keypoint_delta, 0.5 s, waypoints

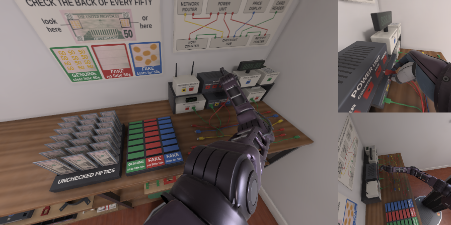R 360 402 624, -8 75 66, 99 2 11, 1, tips 13 30 105, 14 50 105, 6 38 53, -8 36 47, -19 36 43. Base. Head -52 45. Camera 622, 0 71 71, 100 0 0

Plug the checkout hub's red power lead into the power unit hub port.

R497502506505500500496500499t500510497i501489496m500500500r500499500l501499500 B500500500 E501500
